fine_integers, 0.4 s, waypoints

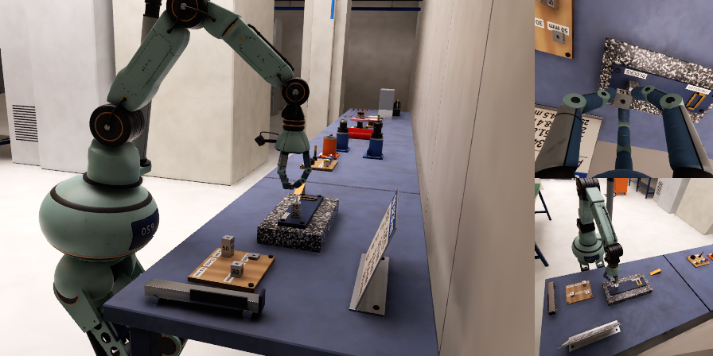R 458 83 970, -1 -1 -100, 26 97 -1, 24, tips 0 -21 146, 19 10 146, -16 9 146. Base. Camera 731 -1112 1298, -26 93 -25, 96 28 4
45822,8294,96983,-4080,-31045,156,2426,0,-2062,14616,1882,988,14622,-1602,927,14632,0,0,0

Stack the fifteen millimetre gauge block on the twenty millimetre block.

47387,10955,95238,-4082,-31070,57,939,0,-1506,14390,1136,519,14302,-925,597,14333,0,0,0
